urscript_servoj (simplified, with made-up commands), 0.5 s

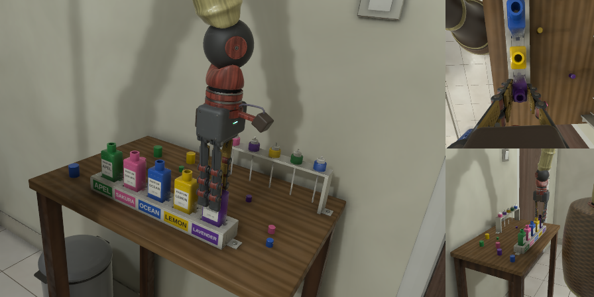R joints 26 34 35 88 1 22 -132, 532 -238 94, 1 0 -100, 96 28 1, 29. Torso joints 400. Base. Camera 109 -671 433, 65 66 -38, 73 -68 9
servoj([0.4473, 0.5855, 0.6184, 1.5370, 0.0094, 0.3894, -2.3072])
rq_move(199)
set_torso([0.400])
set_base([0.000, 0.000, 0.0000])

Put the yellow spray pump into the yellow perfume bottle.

servoj([0.4471, 0.5817, 0.6093, 1.5352, 0.0080, 0.4142, -2.3056])
rq_move(174)
set_base([0.000, 0.000, -0.0001])
